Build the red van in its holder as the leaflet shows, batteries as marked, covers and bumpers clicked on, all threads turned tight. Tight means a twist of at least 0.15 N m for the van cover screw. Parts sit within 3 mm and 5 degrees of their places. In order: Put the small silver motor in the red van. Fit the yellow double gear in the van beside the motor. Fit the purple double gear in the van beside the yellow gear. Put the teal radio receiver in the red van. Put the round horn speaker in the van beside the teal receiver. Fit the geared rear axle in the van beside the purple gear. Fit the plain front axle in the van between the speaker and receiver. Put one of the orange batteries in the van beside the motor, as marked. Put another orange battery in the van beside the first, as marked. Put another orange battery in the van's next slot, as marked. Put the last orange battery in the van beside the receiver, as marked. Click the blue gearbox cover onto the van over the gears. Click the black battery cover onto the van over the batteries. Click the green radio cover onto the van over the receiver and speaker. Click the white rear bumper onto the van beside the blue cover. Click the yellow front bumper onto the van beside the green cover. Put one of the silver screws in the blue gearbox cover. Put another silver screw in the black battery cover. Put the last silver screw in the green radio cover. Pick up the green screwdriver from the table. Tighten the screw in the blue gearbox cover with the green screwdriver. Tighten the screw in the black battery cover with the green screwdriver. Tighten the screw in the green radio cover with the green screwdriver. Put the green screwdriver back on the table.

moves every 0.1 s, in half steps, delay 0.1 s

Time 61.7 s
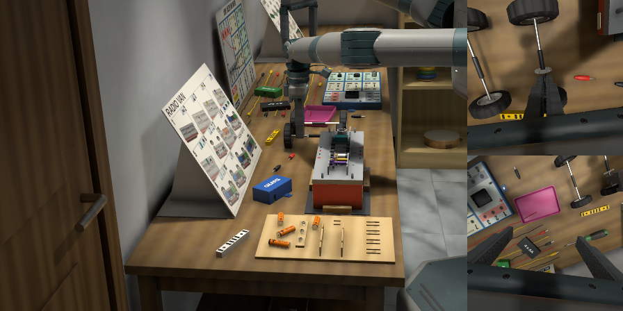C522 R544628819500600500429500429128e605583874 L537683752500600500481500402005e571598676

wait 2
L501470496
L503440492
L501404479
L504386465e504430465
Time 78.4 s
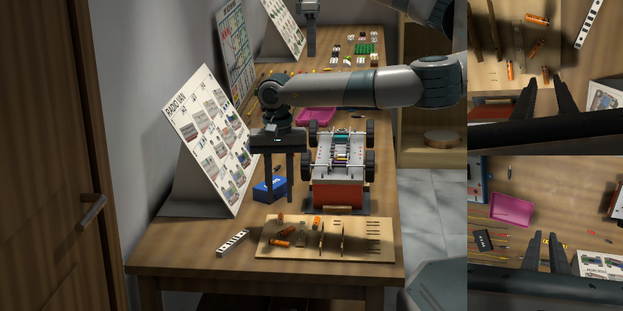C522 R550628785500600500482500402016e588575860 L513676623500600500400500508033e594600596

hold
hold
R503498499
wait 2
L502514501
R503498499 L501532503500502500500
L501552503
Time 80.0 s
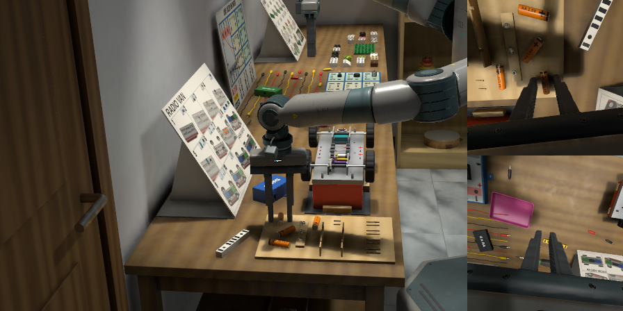C522 R550628785500600500481500402016e588575860 L513688624500600500400500508033e594607598

hold
hold
hold
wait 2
L504468501500502500500
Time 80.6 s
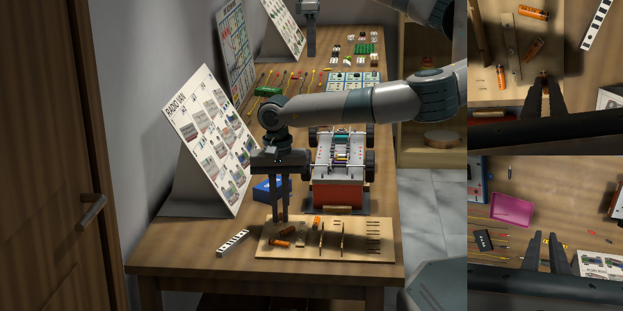C522 R550628785500600500481500402016e588575860 L513689624500600500400500508013e594607598

L505436504500504500500e501464498
Re499496497 L509398510500510500500e502444494
L519380518500518500500e507436492
L531370533500532500500e510436491
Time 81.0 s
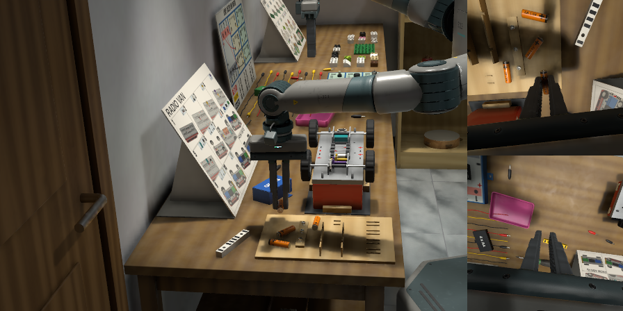C522 R550628785500600500481500402016e588575860 L514680624500600500401500511013e594602596

L545376546500546500500e512440490
L559390565501564498500e514448490
L571408578501578498500e511454493
L582430590501590498500
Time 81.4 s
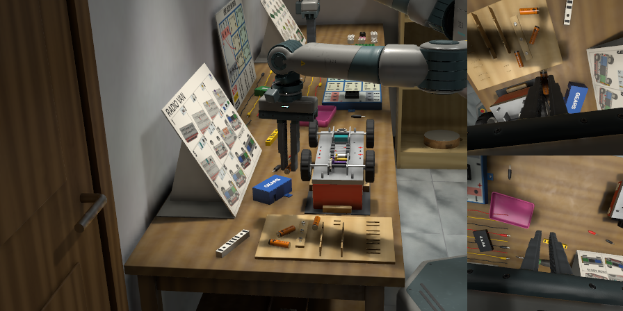C522 R550628785500600500481500402016e588574860 L521657633499600500408499540013e597591594

L589448599501598498500
L594470603501604498500
L595490606501606498500e493496508
L597510606501606498500e486504514
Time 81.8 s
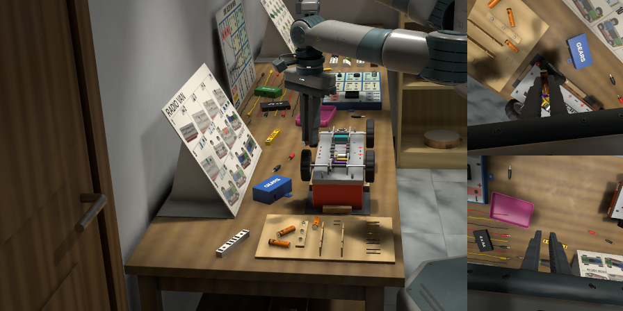C522 R550628785500600500481500402016e588574860 L536649650499600500446500584013e599586592

L593528605501604498500e480512520
L586550596501594498500
L573568580501578498500
L547574552501550498500
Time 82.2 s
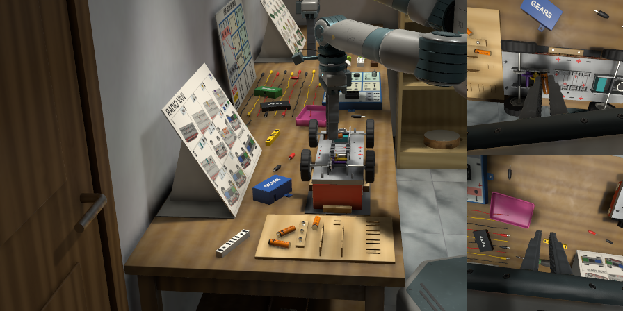C522 R550628785500600500481500402016e588574860 L551654667499600499502501600013e597587594

L525566524503526499500
L508542507
L504520500
L503504499500500500500
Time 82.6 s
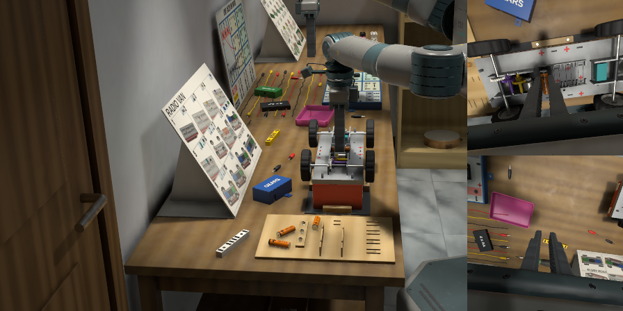C522 R550628785500600500481500402016e588574860 L556664671500600500518500598013e595594596

hold
hold
hold
L500502500
L497504501
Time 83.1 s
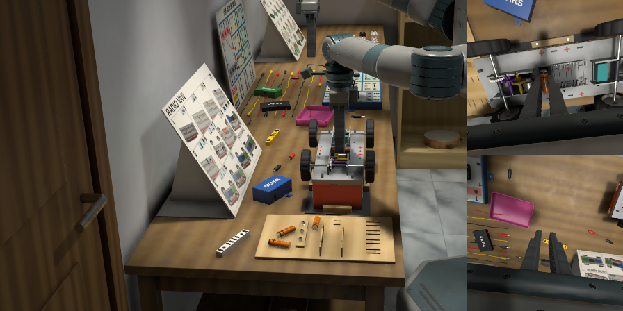C522 R550628785500600500481500402016e588574860 L556665672500600500518500598013e595595596

L499508502
L500510500
L503512499
L503512499
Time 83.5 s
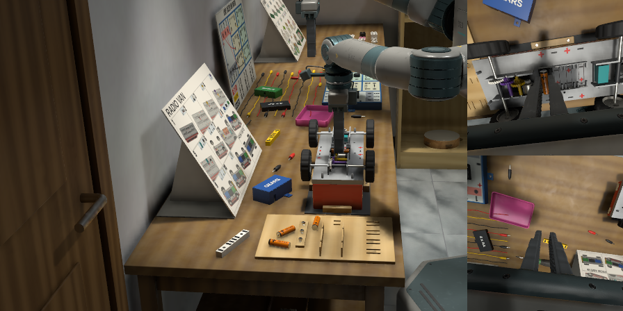C522 R550628785500600500481500402016e588574860 L555666672500600500518500598013e594596596

L503512499
L503512499
hold
hold
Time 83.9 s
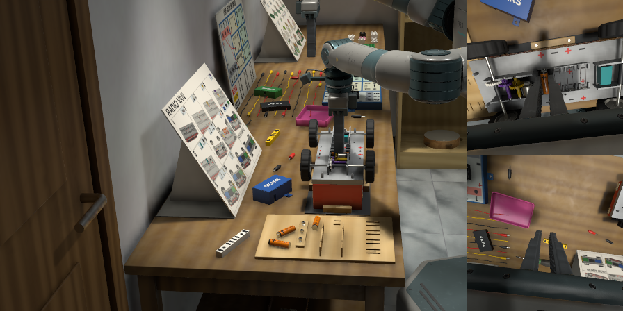C522 R550628785500600500481500402016e588574860 L555668672500600500518500598013e594597596

hold
L503502499500500500510
L503502499500500500504
L503490499
L501466498
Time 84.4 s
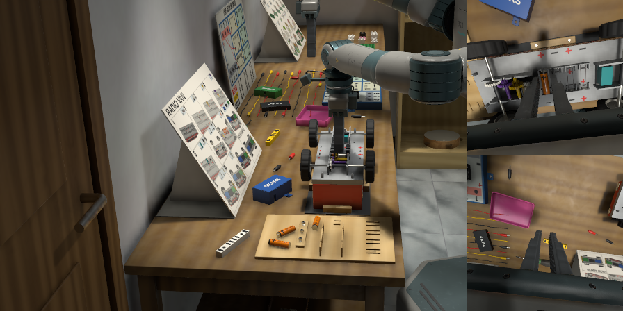C522 R550628785500600500481500402016e588574860 L555669672500600500518500598020e594598596

L494438487500496500500
L483418470500488500500e512450492
L470416444500478500500
L455428421500470500500
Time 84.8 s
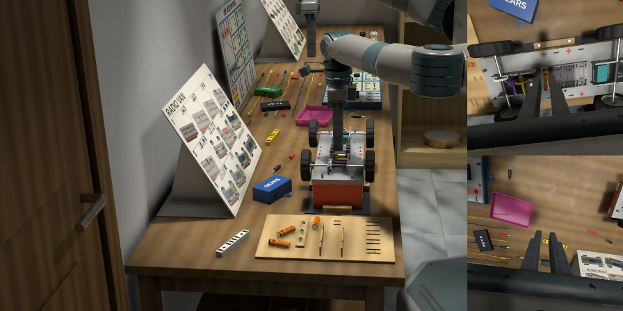C522 R550628785500600500481500402016e588574860 L554661670500600500516500599017e595593596

L446452403500464500500
L440472392500460500500
L437488389500460500503
L435500388499460502500
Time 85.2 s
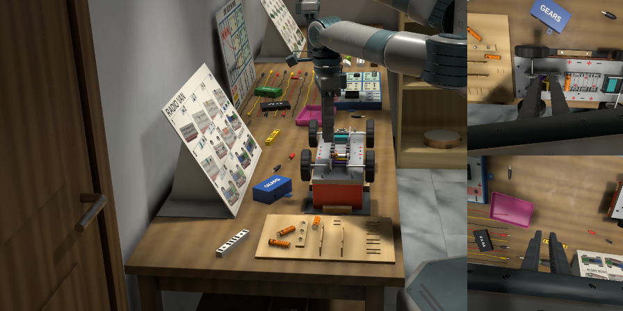C522 R550628785500600500481500402016e588574860 L545651655500600500496500600017e600588591

L437510389499460502500
L437520389499458502500e505510493
L438528392499458502500
L437534393497460501500
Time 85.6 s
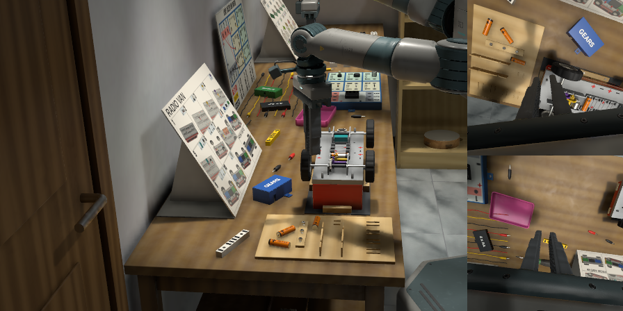C522 R550628785500600500481500402016e588574860 L533652636501600501472499596020e603590587

L441544395497462501500
L441552399497464501500
L447564408499466502500
L454576423499470504500
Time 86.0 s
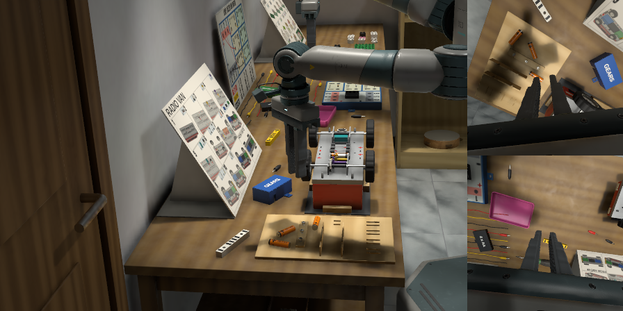C522 R550628785500600500481500402016e588574860 L522659618501600501450500587020e602594588

L467580445497478503500e480540518
L481572470e484532513
L493550489
L501526498
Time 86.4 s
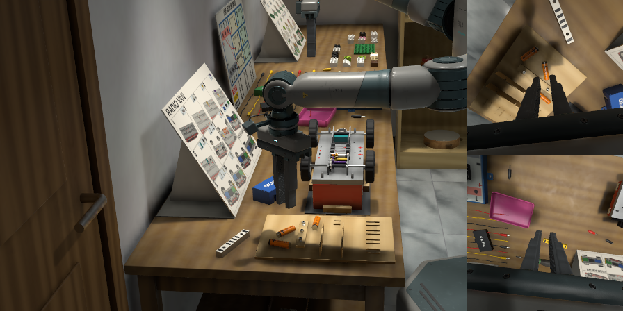C522 R550628784500600500481500402016e588574860 L515672607500600501438500579020e599600591

L502508501
hold
L502500501
hold
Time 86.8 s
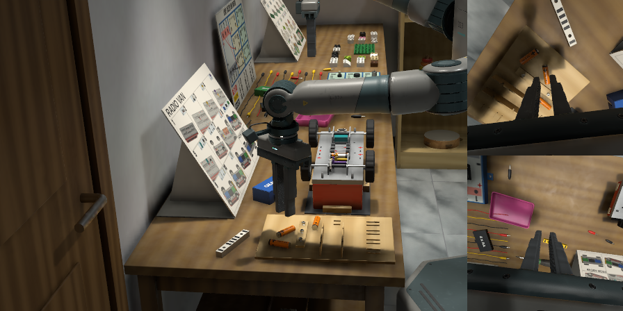C522 R550628785500600500481500402016e588574860 L515676607500600500438500579020e599601591

L502508501
L501522503
L501540503502500501503
L499554504
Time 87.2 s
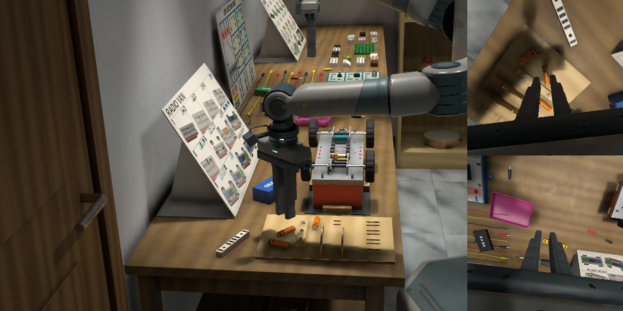C522 R550628785500600500481500402016e588574860 L515678607500600500438500579020e599602591

L499554502
L501546503
L502530501
hold
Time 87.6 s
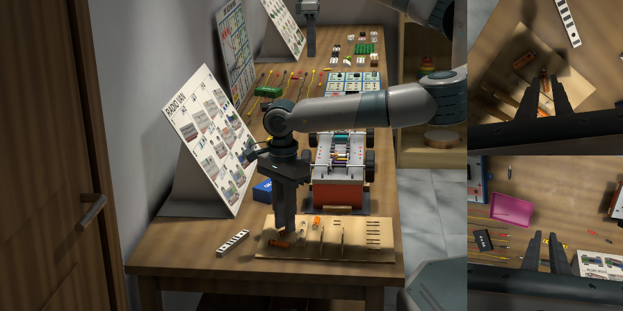C522 R550628785500600500481500402016e588574860 L515687608500600501438499579023e599607592

hold
hold
L502498501500500500477
hold
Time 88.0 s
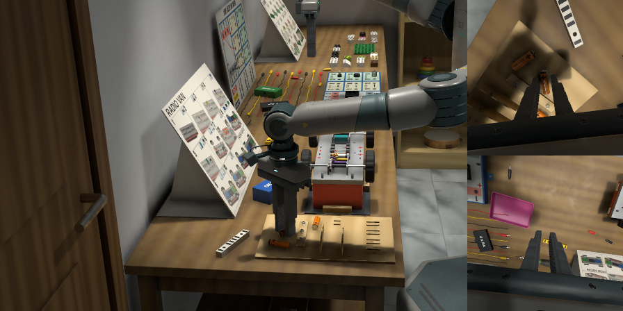C522 R550628785500600500481500402016e588574860 L515688608500600500438499579023e599609592

hold
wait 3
L504472501
L503442503500498500500
L509406510500490500500e500450496
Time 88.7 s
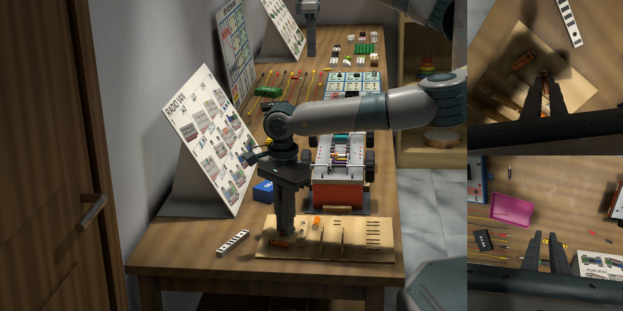C522 R550628785500600500481500402016e588574860 L515688608500600500438500579013e599608592

L516388521501480498500
L527380538501464498500
L535382556501450498500
L543396574500434500500
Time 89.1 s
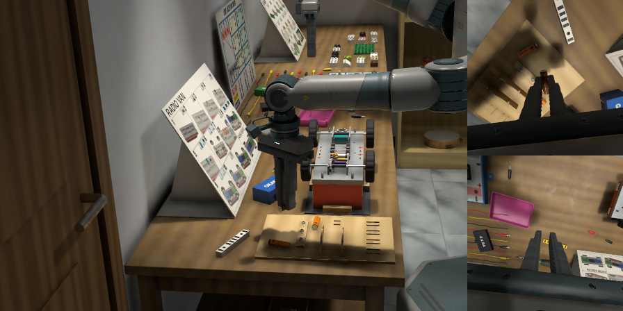C522 R550628785500600500481500402016e588574860 L516673610499600500433499574013e600599590

L552410585501420498500e510452495
L558430596501410498500e504456501
L561444601501406498500
L564460605501404498500
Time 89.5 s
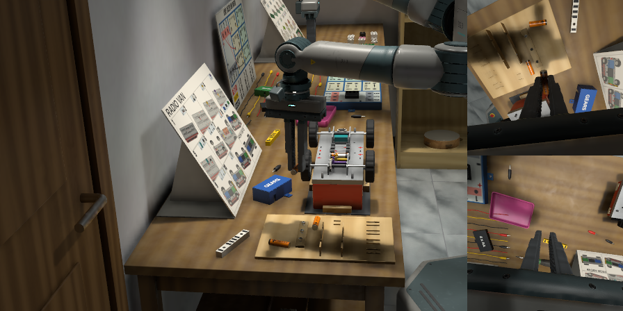C522 R550627785500600500481500402016e588574860 L525654624499600500406499535013e603590588

L563470607503402499500
L565482607503400499500e488482515
L565490607503400499500e481480523
L565500607503400499500e477480528
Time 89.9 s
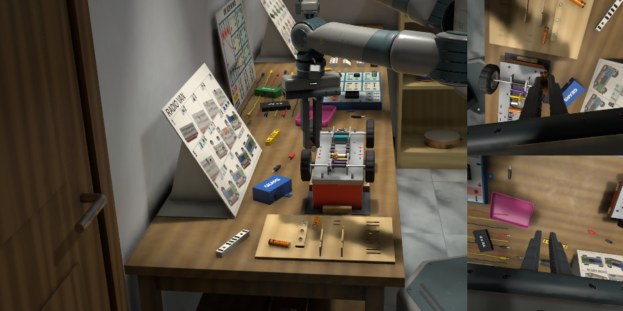C522 R550628785500600500481500402016e588574860 L535649642499600500402499478013e603586589

L564508609503402499500e474486531
L564518609503402497500e470490534
L563524607503402499500
L561538601503406499500
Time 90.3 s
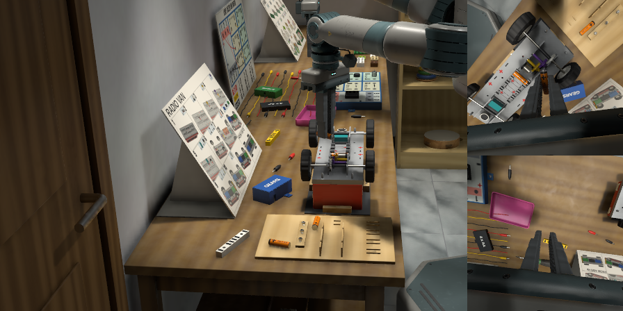C522 R550628785500600500481500402016e588574860 L546650661499600499431499427013e599582593

L555554589501416498500
L541564567503436499500
L524564539503464499500
L512550515
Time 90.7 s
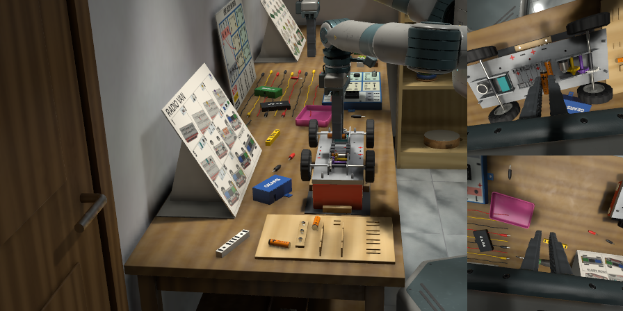C522 R550628785500600500481500402016e588574860 L555658676500600499475499403013e593584600

hold
hold
hold
L503498499
